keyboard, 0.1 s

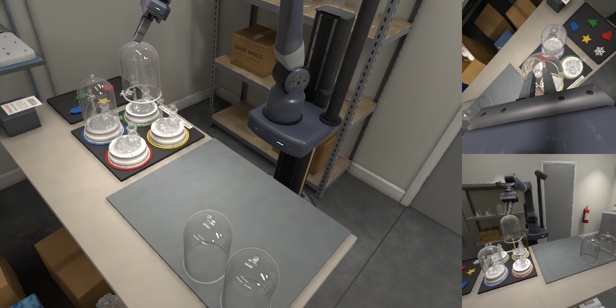R -238 369 921, -48 86 -15, -29 0 96, 17. Base. Camera 763, 5 65 76, 100 -8 0

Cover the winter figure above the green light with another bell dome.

> a8 r4 w22 e2 x17
